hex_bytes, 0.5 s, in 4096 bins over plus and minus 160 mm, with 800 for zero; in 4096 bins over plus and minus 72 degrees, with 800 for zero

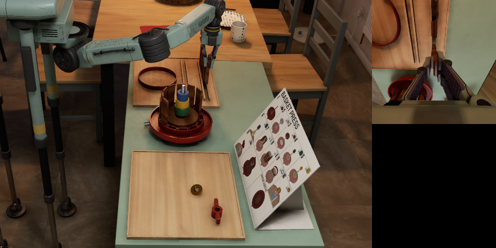R 164 1030 1854, 0 100 0, 100 0 8, 11. Base. Camera 1187, 4 59 81, 100 -7 0

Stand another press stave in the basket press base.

2B881F65F7FE8056A1FFD800800800
